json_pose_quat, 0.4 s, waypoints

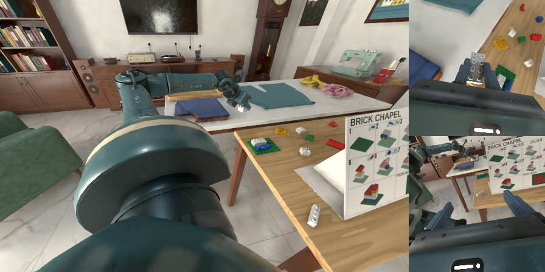R 396 -204 978, 10 98 -19, 99 -10 3, 110. L 465 579 919, 73 16 -67, 23 -97 2, 30. Base. Head 69 37. Camera 61 81 1202, 29 74 -61, 93 -36 0
{"right": {"position": [0.396, -0.204, 0.978], "rotation": [0.420, -0.565, -0.525, -0.479], "gripper": 0.110}, "left": {"position": [0.465, 0.579, 0.919], "rotation": [0.038, -0.907, -0.108, -0.405], "gripper": 0.030}, "base": [0.000, 0.000, 0.000], "head": [1.200, 0.650]}

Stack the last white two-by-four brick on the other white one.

{"left": {"position": [0.490, 0.479, 0.868], "rotation": [-0.016, -0.904, 0.033, -0.425], "gripper": 0.018}}
